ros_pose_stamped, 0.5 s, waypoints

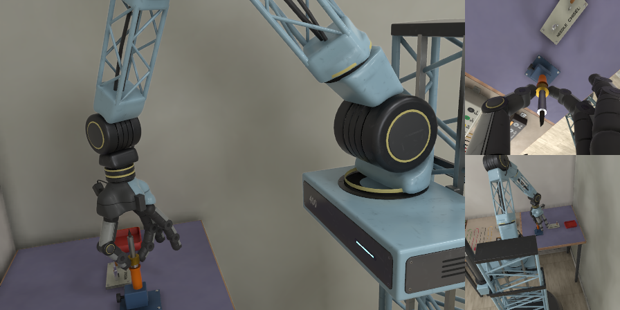R 539 -182 126, 0 1 -100, -82 -57 0, 18, tips 0 -22 175, 30 96 176, 0 19 177, -30 95 176. Camera 487 708 591, -19 -94 -29, -97 22 -7
pose: {position: {x: 0.5391, y: -0.1817, z: 0.1257}, orientation: {x: -0.885, y: 0.465, z: 0.002, w: 0.003}}
gripper: {position: 0.0181}
thumb: {thumb_x: 0.0000, thumb_y: -0.0223, thumb_z: 0.1747}
index: {index_x: 0.0303, index_y: 0.0956, index_z: 0.1757}
middle: {middle_x: 0.0000, middle_y: 0.0191, middle_z: 0.1770}
ring: {ring_x: -0.0303, ring_y: 0.0946, ring_z: 0.1765}

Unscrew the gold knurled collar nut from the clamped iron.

pose: {position: {x: 0.5391, y: -0.1817, z: 0.1277}, orientation: {x: -0.998, y: -0.055, z: -0.002, w: 0.002}}
gripper: {position: 0.0039}
thumb: {thumb_x: 0.0000, thumb_y: -0.0063, thumb_z: 0.1687}
index: {index_x: 0.0303, index_y: 0.0941, index_z: 0.1759}
middle: {middle_x: 0.0000, middle_y: -0.0069, middle_z: 0.1660}
ring: {ring_x: -0.0303, ring_y: 0.0956, ring_z: 0.1764}
